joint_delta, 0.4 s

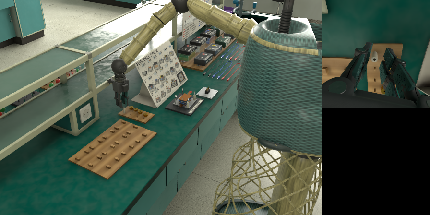R joints 109 24 37 86 117 49 -103, 833 -181 905, 0 0 -100, -56 -83 0, 27. Torso joints 759. Base. Camera 233 1411 1934, 19 -82 -53, -97 -22 0

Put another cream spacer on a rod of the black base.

R481496499490491488502500 B500500500
